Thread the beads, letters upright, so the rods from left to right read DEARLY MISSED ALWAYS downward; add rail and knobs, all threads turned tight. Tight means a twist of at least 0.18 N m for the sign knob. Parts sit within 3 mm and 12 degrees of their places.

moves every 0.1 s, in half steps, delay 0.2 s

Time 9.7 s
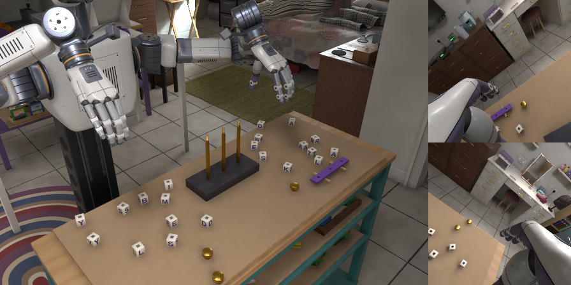C532 R441601431500600500566500425096t515488623i521606624m504606625r487607622l472604602e352581419 L536615501500600500434500575096t515512623i521394624m504394625r488393622l472396602e525613588

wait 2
Li501500500r500511501l500502501
Li502500500m501500500r500542494l502524507
Lm502500500r502564467l506554496
Li502500500r503553448l507562468
Lr502525453l504539454
Lr501504475l502513464
hold
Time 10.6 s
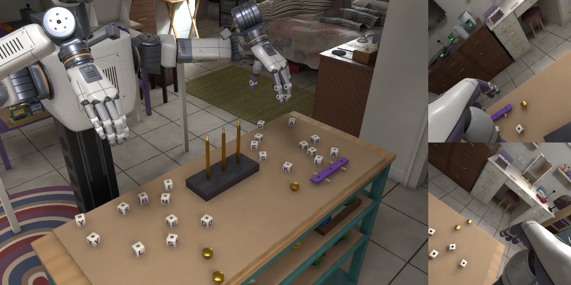C532 R441601431500600500566500425096t515488623i521606624m504606625r487607622l472604602e352581419 L536615501500600500434500575096t515512623i523394624m506394625r489456593l477448599e525613588

Lr500499497
Lr500500498l501500498
Ri501500500r500489501l500498501
Ri502500500m501500500r500458494l502476507 Ll500500498
Rm502500500r502436467l506446496 Ll500500498
Rm502500500r503448447l507438468
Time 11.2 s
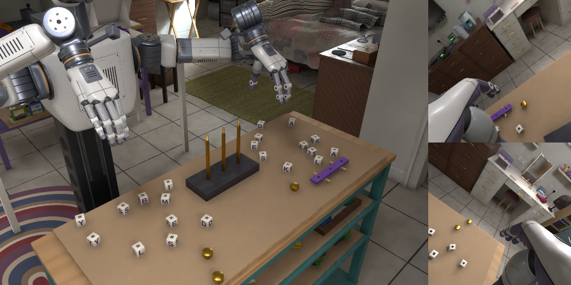C532 R441601431500600500566500425096t515488623i521606624m504606625r487605622l472604602e352581419 L536615501500600500434500575096t515512623i524395624m506394625r490460566l479461562e525613588

Ri501500500r502476454l504461454
Rr501496475l501488464 Ll500500499
Rl501500483
Rr500500498l501500495
Rr500500498l501500496
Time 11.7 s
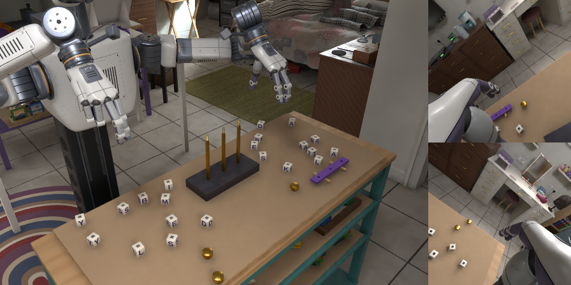C532 R441601431500600500566500425096t515488623i524605624m506606625r490540570l478539566e352581419 L536615501500600500434500575096t515512623i524395624m506394625r490460566l479461560e525613588

R502502504504500498500l500500498
R504506512510500496500
R507510520518502493500e494506498
R507512528524504491500e490506498
R509514538532506489500e488506498
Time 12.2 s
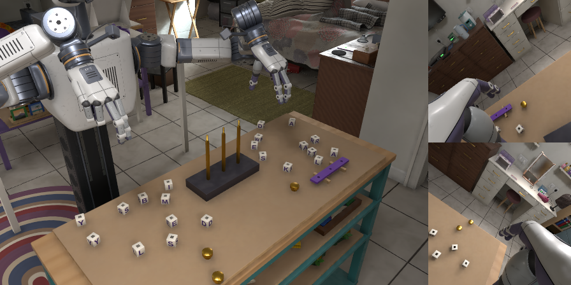C532 R441601432501600503566501425096t515488623i524605624m506606625r490540566l479539560e352582419 L536615501500600500434500575096t515512623i524395624m506394625r490460566l478461560e525613588

R512514546542506486500e486508499
R512512554550508486500e484512499
R512508560558512486500e482514499
R513500568566516486500e480514499
R511490570574520487500e478514499
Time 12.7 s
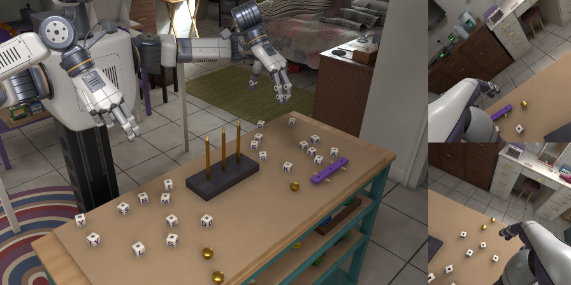C532 R444604443512594533563518425096t515488623i524605624m506606625r490540566l479539560e349584418 L536615501500600500434500575096t515512623i524395624m506394625r490460566l478461560e525613588

R509478570582526489500e474518499
R511466568590530493500e474520499
R510452560598532496500e474524499
R510438550606536500500e472524501
R511424532612538506500e470524501
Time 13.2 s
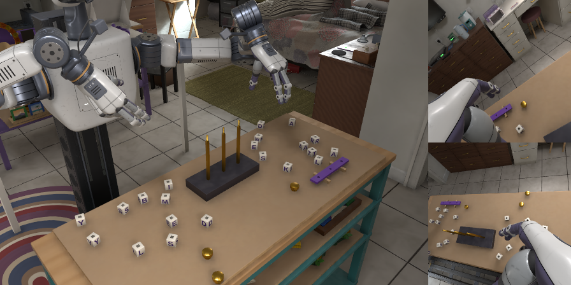C532 R448599463532552579553559439096t515488623i524605624m506606625r490540566l479539560e343588418 L536615501500600500434500575096t515512623i524395624m506394625r490460566l478461560e525613588

R512416512619538512500e470518503
R516410489625540515500e472514505
R517410465631540517500e470518505
R518416439633538519500e472516505
R517426415635538521500e474510507
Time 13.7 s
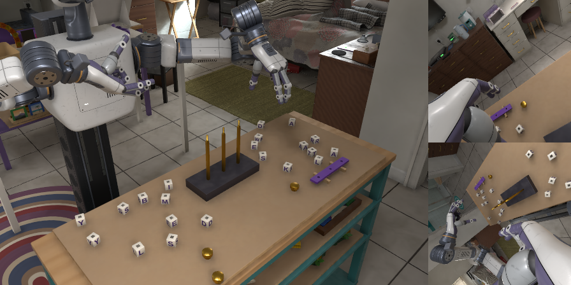C532 R452576469561470573536593507096t515488623i524605624m506606625r490540566l479539560e336592419 L536615501500600500434500575096t515512623i524395624m506394625r490460566l478461560e525613588

R516442397637538521500
R512460385637538521500
R507484378637536521500
R499508378633536519500
R492534384629536517500
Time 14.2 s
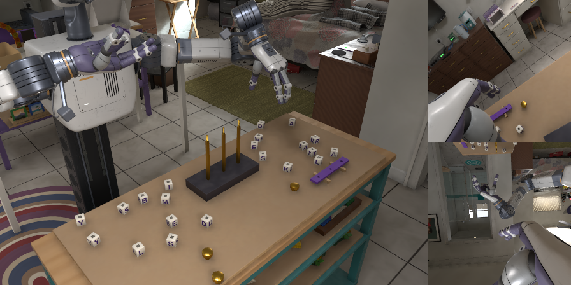C532 R458558444583445486539539583096t515488623i524605624m506606625r490540566l479539560e330595420 L536615501500600500434500575096t515512623i524395624m506394625r490460566l478461560e525613588

R484554397623536515500
R479574409619538518500
R471586427613538518500
R462594445609540518500
R457598466601540518500
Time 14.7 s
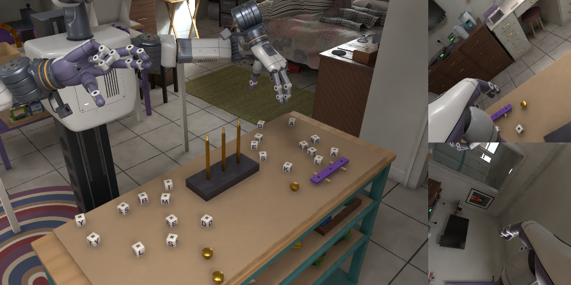C532 R455570413572512432566456561096t515488623i524605624m506606625r490540566l479539560e325595422 L536615501500600500434500575096t515512623i524395624m506394625r490460566l478461560e525613588

R453598482593538519500
R450592496585538521500
R446586506577538521500
R447576516569536521500
R449566522561532522500
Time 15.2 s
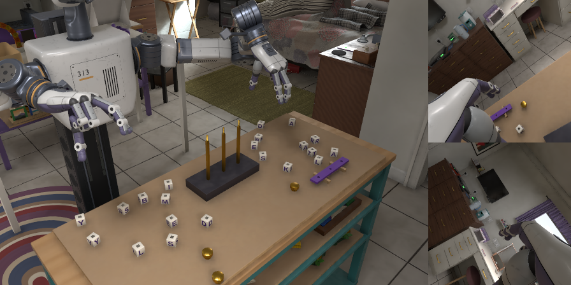C532 R443598406543577453583446486096t515488623i524605624m506606625r490540566l479539560e322596423 L536615501500600500434500575096t515512623i524395624m506394625r490460566l478461560e525613588

R451556526553530520500
R455546526545526520500
R459538526537522519500e494492504
R467530521531518515500
R473522519523516513500
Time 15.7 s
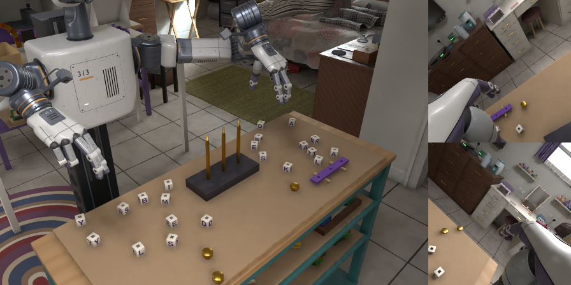C532 R429615413518598492579480442096t515488623i524605624m506606625r490540566l479539560e320597424 L536615501500600500434500575096t515512623i524395624m506394625r490460566l478461560e525613588

R481516515516510509500
R488508508510506506500
hold
hold
hold
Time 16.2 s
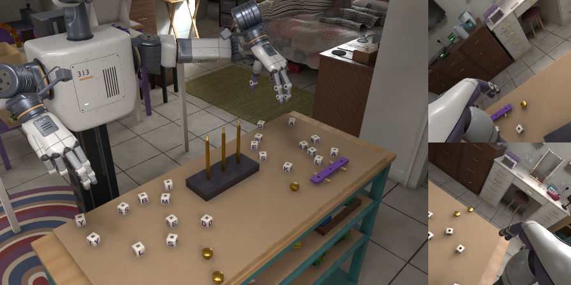C532 R422621418509599509572500431096t515488623i524605624m506606625r490540566l479539560e319596424 L536615501500600500434500575096t515512623i524395624m506394625r490460566l478461560e525613588

B500502500
B500510500
R502500502 B500523500
B500538500
B500550501
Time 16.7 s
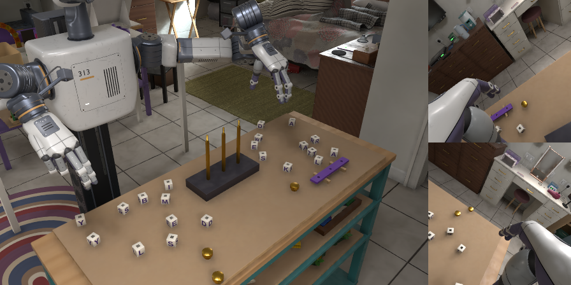C532 R423621419509599510572501430096t515488623i524605624m506606625r490540566l479539560e320596425 L537614502500600500434500575096t515512623i524395624m506394625r490460566l478461560e526613589

B500558501
B500563501
B500562500
B500558500
B500550501
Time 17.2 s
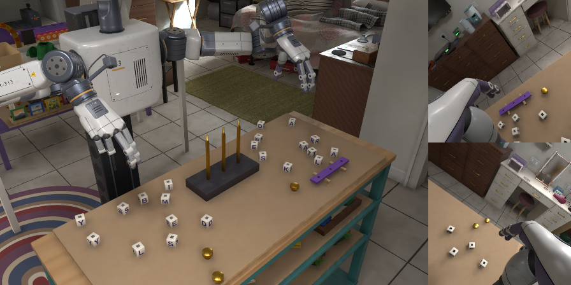C532 R445621438508599510572501431096t515488623i524605624m506606625r490540566l479539560e340596442 L559615521500600500434500575096t515512623i524395624m506394625r490460566l478461560e545613606

B500537501
B500523500
hold
hold
hold
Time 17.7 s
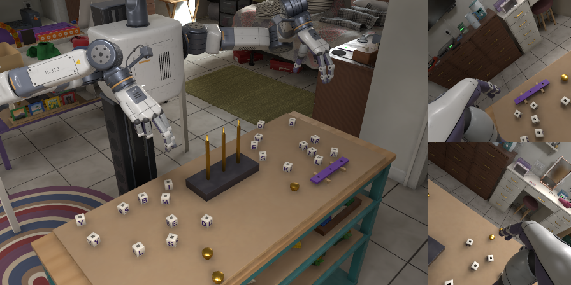C532 R461621453508599509572501431096t515488623i524605624m506606625r490540566l479539560e358596458 L575615536500600500434500575096t515512623i524395624m506394625r490460566l478461560e563613622

hold
hold
hold
hold
hold
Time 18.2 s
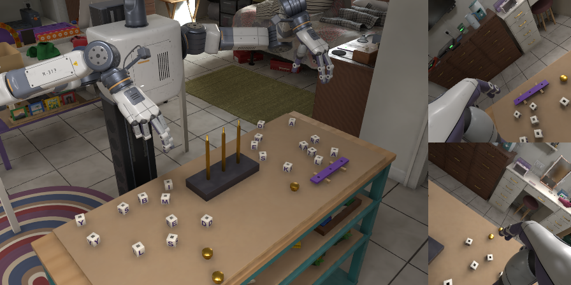C532 R460621452508599510572501431096t515488623i524605624m506606625r490540566l479539560e358596458 L574615535500600500434500575096t515512623i524395624m506394625r490460566l478461560e563613622

R490510494t500506501i500491501m500493500 L494510506500506502500t500494501i500509501m500507500
R479520487502498498500t500512501i500485501m500488500 L491524516500514506500t500488501i500515501m500512500
R461540475506496496500t500512501i500486501m500488500 L485540531498524510500t500488501i500514501m500512500
R447554466508494492500t500513500i500489500m500488500 L477550539496532512500t500487500i500511500m500512500
R434568458510492492500t500512500i500489500m500488500 L474556543496536512500t500488500i500511500m500512500
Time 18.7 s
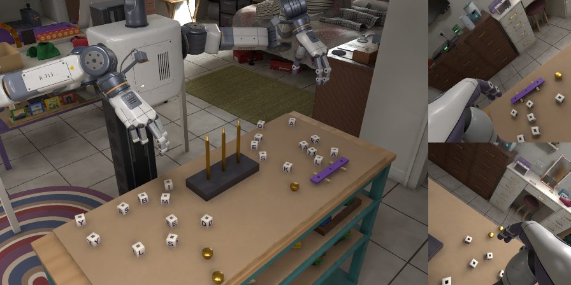C532 R457624450509599511573501431085t515496624i524594626m506598625r490540566l479539560e355597459 L573618537497600500439498579084t515504624i524406626m506402625r490460566l478461560e562614625

R428570455510492492500t500513500i500489500m500488500 L474556543499536514500t500487500i500511500m500512500
R428572453510494492500t500513500i500489500m500488500 L478558541499536514500t500487500i500511500m500512500
R430572453510494492500t500511500i500494500m500488500 L478560541499536514500t500489500i500506500m500512500
R430574453510492492500t500509500i500495500m500495500 L476560543499536514500t500491500i500505500m500505500
R430574455508492492500t500502500i500496500m500495500 L476558543499536514500t500498500i500504500m500505500
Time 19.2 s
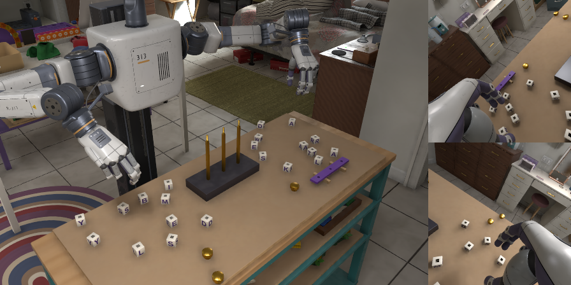C532 R440641439515597520577501436049t515515624i524577626m506580625r490540566l479539560e338606470 L566633548486599501467495594049t515485624i524423626m506420625r490460566l478461560e556616644

R430574455508492492500t500502500 L478558541499536514500t500498500
R430574455510492492500t500503499i500497499m500496499 L478560541499536516500t500497499i500503499m500504499
R434568454510494494500t500502500i500499500m500499500 L476560541499536514500t500498500i500501500m500501500
R438564458508494494500t500504499i500497499m500497499r500500499l500500499 L476560541497536514500t500496499i500503499m500503499r500500499
R455548470504494496500t500498500i500501500m500501500r500501500l501500500 L478558541497536514500t500502500i500499500m500499500r500499500
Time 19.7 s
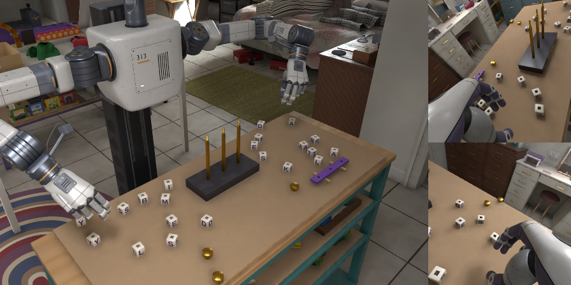C532 R423660428521593530581501442036t515521624i524572625m506572625r490540566l479539560e330608479 L559648559474596506499494600035t515479624i524428625m506428625r490460566l478461560e549611656

R471530481502496498500t500499500m501500500 L476560541499536514500t500501500
R488514492m500501501 L476560541499536514500m500499501
R496506498500500500500 L477558539499534514500
L481546533498528510500
L487532523500520506500
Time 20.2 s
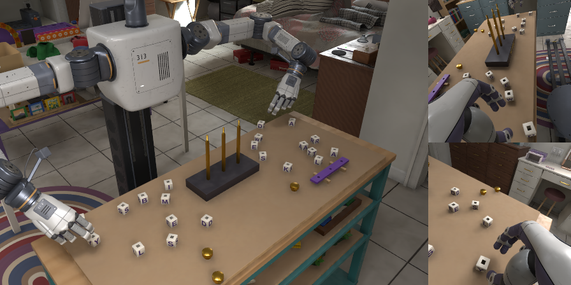C532 R414669422523591534583500444036t515521624i524572625m506572625r490541566l479539560e330608478 L552663569465593513531498595036t515479624i524428625m506427625r490459566l478461560e547610659

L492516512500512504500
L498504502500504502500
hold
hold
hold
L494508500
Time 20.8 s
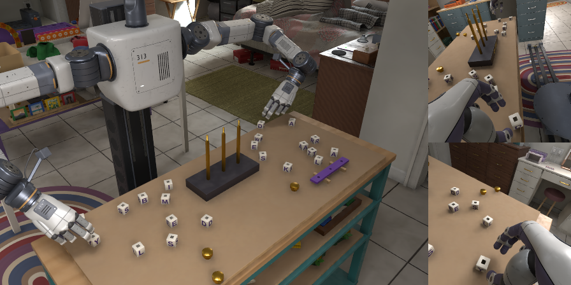C532 R414669422523591533583500444036t515521624i524573625m506572626r490541566l479539560e330608478 L550669574463591517543500590036t515479624i524427625m506428626r490459566l478461560e548612658

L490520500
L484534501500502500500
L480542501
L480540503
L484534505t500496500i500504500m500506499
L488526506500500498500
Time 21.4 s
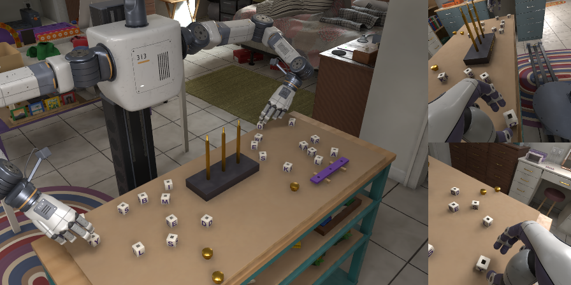C532 R414669422523591533583500444036t515521624i524573625m506572626r490541566l479539560e330608478 L547674574463591518544500590036t515479624i524427625m506428626r490459566l478461560e548613658

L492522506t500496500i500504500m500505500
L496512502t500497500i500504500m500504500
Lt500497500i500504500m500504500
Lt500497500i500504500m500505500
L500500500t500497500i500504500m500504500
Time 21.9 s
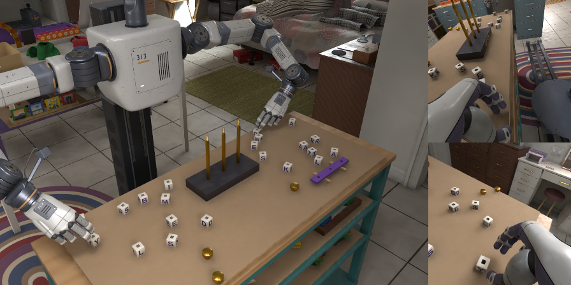C532 R414669422523591533583500444036t515521624i524573625m506572626r490541566l479539560e330608478 L544681575464592518544500590026t515475624i524432625m506434625r490459566l478461560e547613659

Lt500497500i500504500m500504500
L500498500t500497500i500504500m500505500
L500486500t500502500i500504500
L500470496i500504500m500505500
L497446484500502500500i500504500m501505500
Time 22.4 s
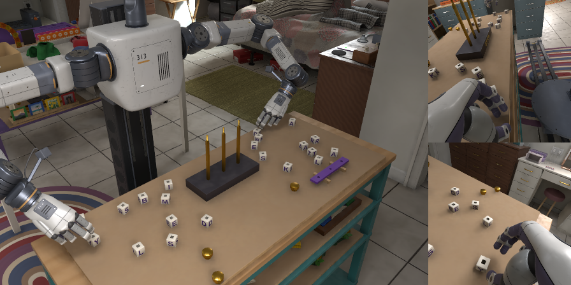C532 R414669422523591533583500444036t515521624i524573625m506572626r490541566l479539560e330608478 L544681575464592518544500590016t515471624i524438625m506441625r490459566l478461560e547613659

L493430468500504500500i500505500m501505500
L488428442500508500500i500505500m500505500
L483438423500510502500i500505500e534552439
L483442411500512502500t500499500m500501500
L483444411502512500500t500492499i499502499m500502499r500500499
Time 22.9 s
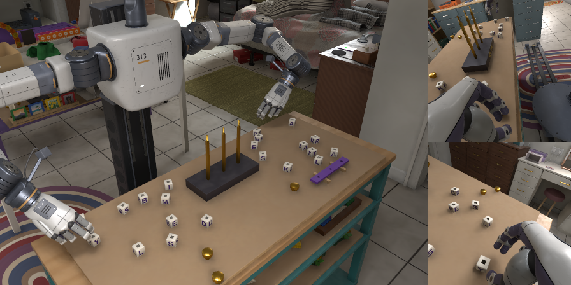C532 R414669422523591533583500444036t515521624i524573625m506572626r490541566l479539560e330608478 L543668569465592518546500589012t515473624i524445625m507448625r490459566l478461560e549615656

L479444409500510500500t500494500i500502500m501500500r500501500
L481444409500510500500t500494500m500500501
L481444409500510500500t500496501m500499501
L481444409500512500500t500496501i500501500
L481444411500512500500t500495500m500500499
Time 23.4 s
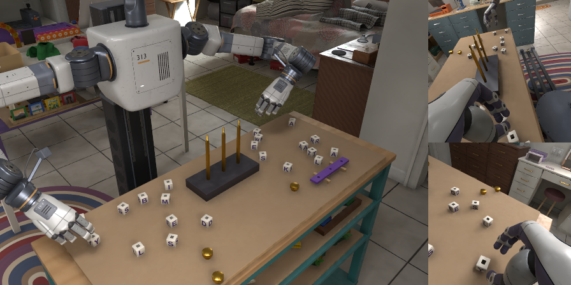C532 R414669422523592533583500444036t515521624i524573625m506572626r490541566l479539560e330608478 L538653545466591522555500584003t515467624i524449626m507450625r490460566l478461560e558628632

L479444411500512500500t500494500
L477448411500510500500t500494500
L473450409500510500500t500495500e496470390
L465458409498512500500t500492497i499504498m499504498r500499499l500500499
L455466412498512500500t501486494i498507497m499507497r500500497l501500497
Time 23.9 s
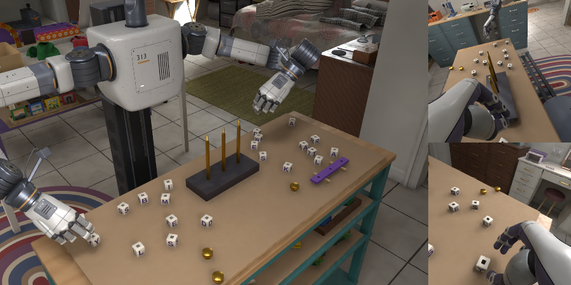C532 R414669422523592533583500444036t515521624i524573625m506572626r490541566l479539560e330608478 L533638522468591526563500578000t515461625i524449626m507449625r490460566l478461560e562628601

L443478412498512500500t500493497i499504498m499504498l501499497
L437486416500510498500t500498499i499502500m500501500r500500497
L433494422500510498500r500500497l501500498
L437498432500510500500l500500498
L452502450r500499498l500499498
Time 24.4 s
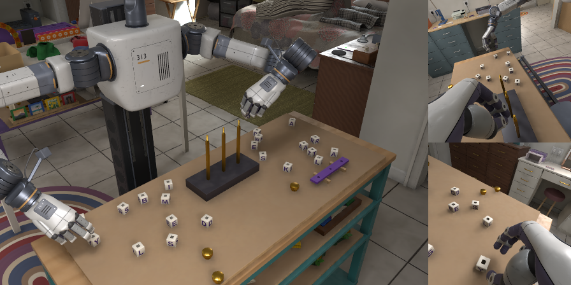C532 R414669422523592533583500444036t515521624i524573625m506572626r490541566l479539560e330608478 L520631499472591529571500570000t515458624i524450625m506451625r490460563l479461557e556621574

L471502467498504500500
L487500486
hold
L500500500
hold
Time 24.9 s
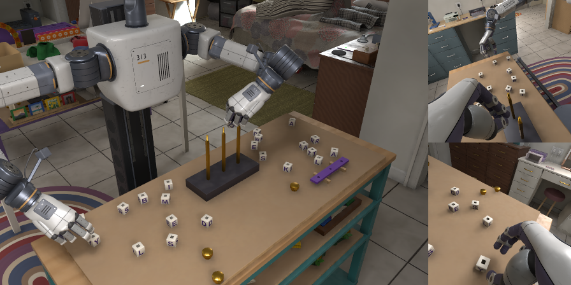C532 R414669422523591533583500444036t515521624i524573625m506572626r490541566l479539560e330608478 L510630487474591531575500566000t515459624i523450625m506450625r490459560l479460554e549620561

R502500500 Li500499500l500500501
R514500503 L506506508500496500500t500502500i501495501m500495500r500500501
R530500507 L517516515500490500500t500512500i501486501m500485501r500501503l500500502e519506531
R561498514 L533532529500480500500t500518500i502478501m500481500r500502503l500500503e530520557
R587498519500502500500 L546546540500472500500t500517500i500482500m500483500r500501503l500500502
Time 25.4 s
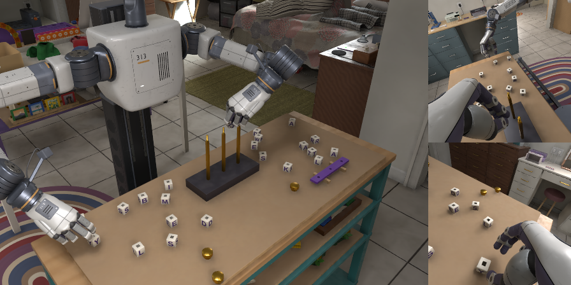C532 R416669422523591533583500444036t515521624i524573625m506572626r490541566l479539560e330608478 L510631488473592530574500568000t515461624i523450626m506448625r490459561l478460555e549620561

R603498522 L552554550500466502500i500486499m500490500r500500502l500500502
R609500522500502500500 L554556552500464502500i499495499m500495500
R609500522500502500500e554498450 L554556552500464500500r500500502
R609500524e560494450 L554558550500464500500r500500502l500501501
R609498522500502498500e564492452 L554558552500464500500l501501501
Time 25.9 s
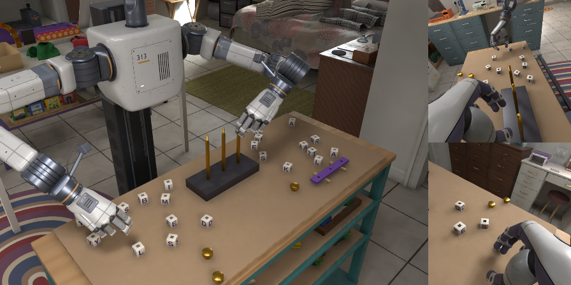C532 R439669427523591534582500443036t515521624i524573625m506572626r490541566l479539560e339609469 L522644499465591521553500585036t515479624i524428626m506428625r490460565l478460558e557628581

R611500524500504498500e574494453 L554558552500464500500
R609500524e578492457 L554556552500466500500
R609500524500502500500 L552556552500466500500
R605498522500502500500 L550556550500466500500
R597498520 L546552546500468500500
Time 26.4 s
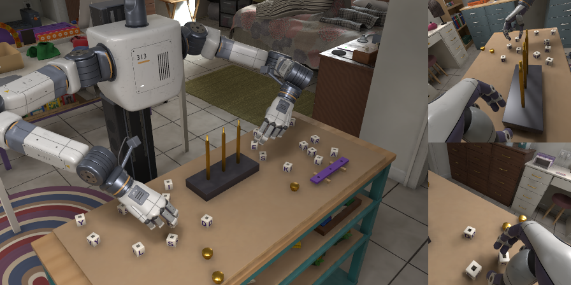C532 R468669434524591533581500442036t515521624i524573625m506572626r490541566l479539560e357607457 L536658512460591509524500597036t515479624i524428625m506428625r490460566l479461559e560634607

R573500515500502500500 L535538535500476500500
R546500508 L523524523500484500500
R520500503 L510510510
L502504502
hold
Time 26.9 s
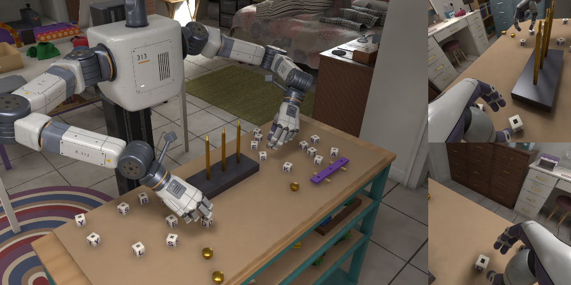C532 R487669438524591533580500441036t515521624i524573625m506572626r490541566l479539560e375606450 L545669521459591500501500600036t515479624i524428625m506428625r490460566l479461559e558635625

hold
L496508500
L492518498
R500500500 L484534497500502500500
L482542495e496512496
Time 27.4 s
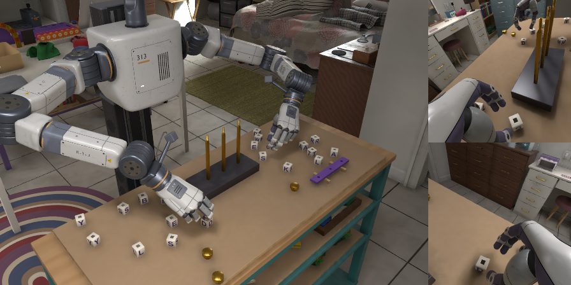C532 R487669438524591533580500440036t515521624i524573625m506572626r490541566l479539560e376606450 L545670521459591500502500600036t515479624i524428625m506428625r490460566l479461559e558635626

L482540497502502500500e498508496
L484534499t500495500i500505500m500505500
L488528500
L490522500i500505500m500505500
L494512500t500496500i500506500m500505500
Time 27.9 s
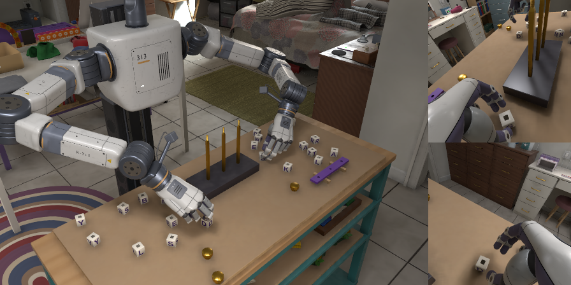C532 R487669438524591533580500440036t515521624i524573625m506572626r490541566l479539560e376606450 L540679520459591502503499600032t515477624i524430626m506430625r490460566l479461559e557638625

L498504500t500497500i500505500m500505500
Lt500496500i500506500m500505500
Lt500501500m500505500
Lt500496499i500503499m500502499r500499499
L500498500t501487497i499505498m500504498r500500498l500500498
L500486500t502478493i499508497m500507496r500500497
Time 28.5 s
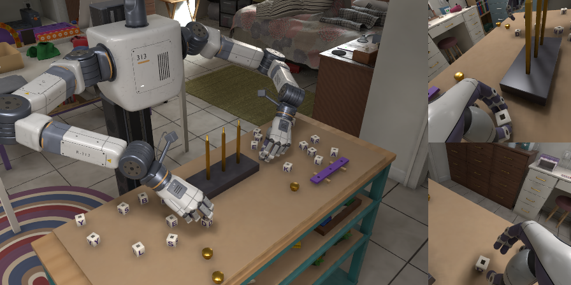C532 R487669438524591533580500440036t515521624i524573625m506572626r490541566l479539560e376606450 L539681520459591502503499600021t515474625i524437626m506437626r490460566l479461559e556639625

L500470498t502478493i498509497m500508496r500500497l500500497
L497444484500506500500t502478493i498511496m499510496r500500497
L491424466500514500500t502480494r500500497l501500498
L482422443500522500500r500500497l501499498
L471430427500528500500r500500497l500499498
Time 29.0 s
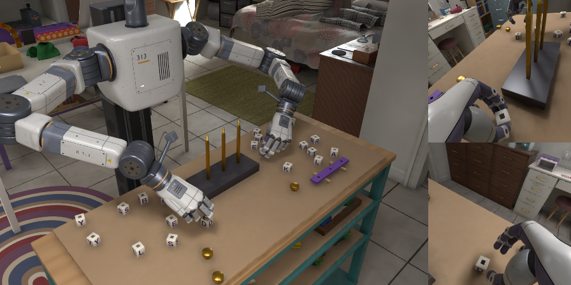C532 R487669438524591533580500440036t515521624i524573625m506572626r490541566l479539560e376606450 L539675519459591502504499600019t515471624i523437625m507437625r491460563l479460556e557637624

L459438425500532500500
L449442434500534500500t503479493r499500497l500500498
L440444440500534500500e494478398
L430442441500534500500i499511497r500499498l500499498e488472396
L428442441500534500500e480470397
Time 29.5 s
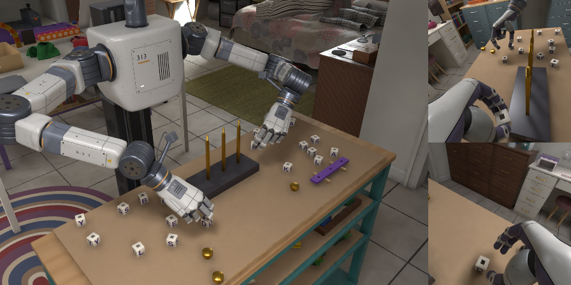C532 R487669438524591533580500440036t515521624i524573625m506572626r490541566l479539560e376606450 L531657503461591512529499596018t515471624i523438625m506438625r491460559l479459554e559635599

L424440441498534500500
L424440441498534500500r499499499l500499499
L424442443500534500500
L428444447500534500500
L434448450500530500500r500498499
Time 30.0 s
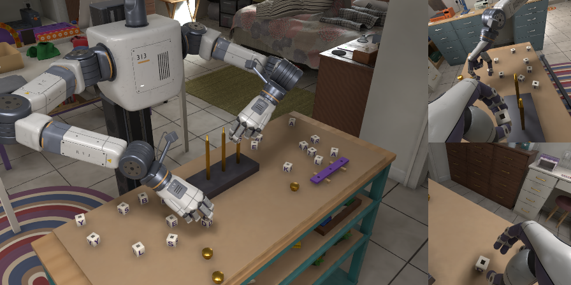C532 R487669438524591533580500440036t515521624i524573625m506572626r490541566l479539560e376606450 L513642488467591523557500582018t515471624i524438626m506437625r490459557l478458552e553627571

L451462462500522500500
L467476475500514500500
L488488488
L498494496498502500500
hold
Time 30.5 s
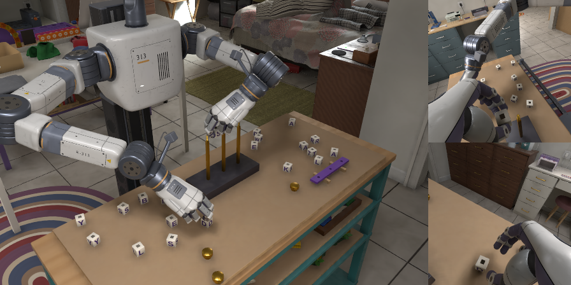C532 R487669438524591533580500440036t515521624i524573625m506572626r490541566l479539560e376606450 L498631477473591531574499567018t515471624i524438626m506437625r490457556l478458551e542618551

L500502502
hold
hold
L492502508
L483506519502498502500
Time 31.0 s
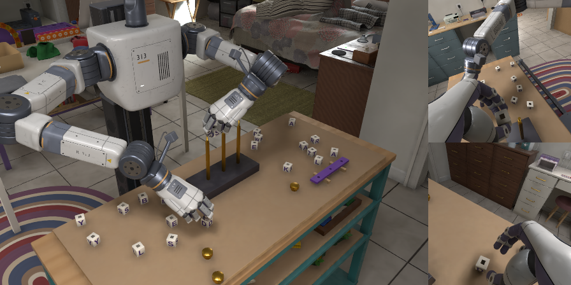C532 R487669438524591533580500440036t515521624i524573625m506572626r490541566l479539560e376606450 L498630477473592530575500566018t515471624i524438626m506437625r490457556l478458551e541618551

L475510527502496502500e517512521
L475516527500496502500e517518523
L485524519
L492530508
L500530500
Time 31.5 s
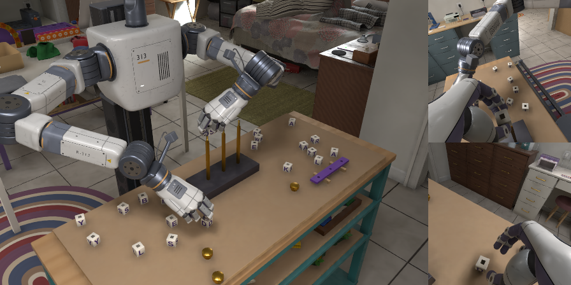C532 R487669438524591533580500440036t515521624i524573625m506572626r490541566l479539560e376606450 L493632482472591530573500568018t515471624i524438626m506437625r490457556l478458551e544621554

R500502500 L500532500
R504508502 L500534500
R508520506 L500542500
R512532512498502500500 L500558500
R515542513e520504495 L500576500
